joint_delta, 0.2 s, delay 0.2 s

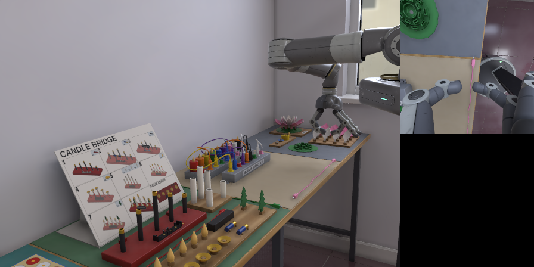R joints 34 92 -76 109 -57 -93 -76, 73 -501 130, 0 2 -100, -77 63 1, 20, tips 0 -23 158, 30 123 159, 0 20 160, -30 124 157. Torso joints 916. Base. Camera 798 1182 570, -9 -97 -23, -99 10 -4

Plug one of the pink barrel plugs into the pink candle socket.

R545579554441547557456499t500500500i500503498m500500500r500500500
